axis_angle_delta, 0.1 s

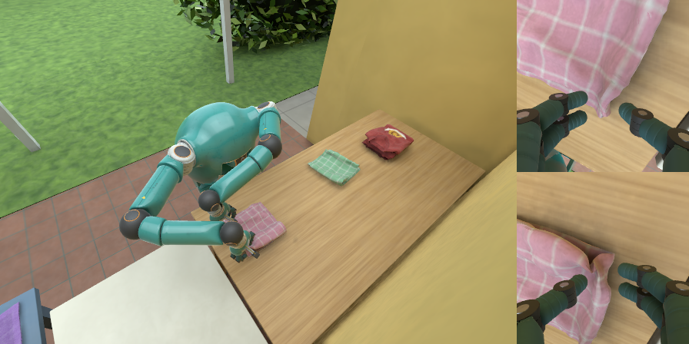R 499 -212 857, -6 25 -97, 25 -93 -26, 32, tips 0 -25 146, 12 24 146, -12 24 146. L 355 -203 855, -6 25 -97, 24 -94 -26, 32, tips 0 25 145, 12 -24 146, -12 -24 146. Base. Camera 811 -430 1763, -49 42 -76, 63 77 2

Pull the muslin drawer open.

right position: -0.1 -0.4 1.3; rotation: -0.76 -0.35 0.55 1.9; gripper: 3.2; thumb: 0.0 0.0 0.0; index: 0.0 0.0 0.0; middle: 0.0 0.0 0.0
left position: -0.1 0.1 1.4; rotation: -0.86 -0.23 -0.45 2.5; thumb: 0.0 0.0 0.0; index: 0.0 0.0 0.0; middle: 0.0 0.0 0.0
